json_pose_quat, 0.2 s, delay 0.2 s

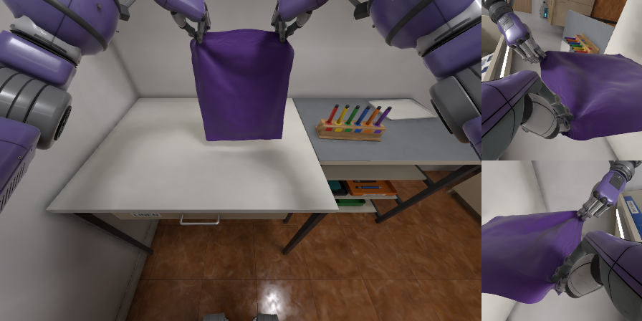R 712 -121 1224, 71 -1 -71, 0 100 0, 0, tips 12 44 123, 22 51 126, 1 52 126, -13 47 122. L 710 119 1224, 71 1 -70, -1 100 0, 0, tips 16 -41 124, 25 -50 126, 6 -48 125, -10 -43 56. Base. Head 0 49. Camera 158 0 1329, 66 0 -75, 0 -100 0
{"right": {"position": [0.712, -0.121, 1.224], "rotation": [0.383, 0.002, 0.924, -0.003], "gripper": 0.000, "thumb": [0.012, 0.044, 0.123], "index": [0.022, 0.051, 0.126], "middle": [0.001, 0.052, 0.126], "ring": [-0.013, 0.047, 0.122]}, "left": {"position": [0.710, 0.119, 1.224], "rotation": [0.387, -0.002, 0.922, 0.002], "gripper": 0.000, "thumb": [0.016, -0.041, 0.124], "index": [0.025, -0.050, 0.126], "middle": [0.006, -0.048, 0.125], "ring": [-0.010, -0.043, 0.056]}, "base": [0.000, 0.000, 0.000], "head": [0.001, 0.850]}

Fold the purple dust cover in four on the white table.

{"right": {"position": [0.684, -0.121, 1.187], "rotation": [0.368, 0.003, 0.930, -0.001], "thumb": [0.022, 0.085, 0.095], "index": [0.018, 0.022, 0.109], "middle": [0.006, 0.037, 0.117]}, "left": {"position": [0.684, 0.121, 1.186], "rotation": [0.368, 0.002, 0.930, 0.001], "thumb": [0.022, -0.085, 0.095], "index": [0.015, -0.026, 0.112], "middle": [0.004, -0.027, 0.110], "ring": [-0.010, -0.042, 0.056]}}
